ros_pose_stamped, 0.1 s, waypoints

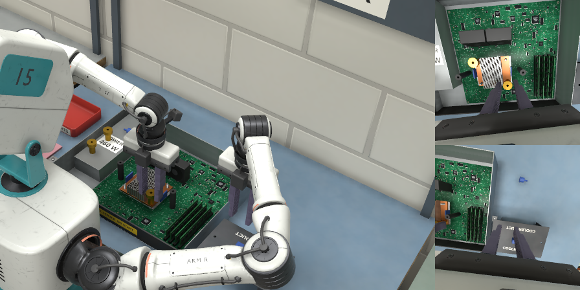R 428 -306 100, 0 0 -100, 3 -100 0, 34. L 387 -69 53, 0 0 -100, 10 -100 0, 34. Base. Camera -529 -819 1265, 64 40 -66, 58 -81 7
right_pose: {position: {x: 0.4281, y: -0.3064, z: 0.0996}, orientation: {x: -1.000, y: -0.015, z: 0.000, w: 0.002}}
right_gripper: {position: 0.0340}
left_pose: {position: {x: 0.3871, y: -0.0690, z: 0.0532}, orientation: {x: -0.999, y: -0.049, z: -0.001, w: 0.000}}
left_gripper: {position: 0.0342}
base: {forward: 0.0000, left: 0.0000, turn_left: 0.000}

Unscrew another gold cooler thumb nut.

right_pose: {position: {x: 0.4281, y: -0.3066, z: 0.0996}, orientation: {x: -1.000, y: -0.015, z: 0.000, w: 0.002}}
left_pose: {position: {x: 0.3873, y: -0.0696, z: 0.0533}, orientation: {x: -0.961, y: 0.275, z: -0.001, w: 0.000}}
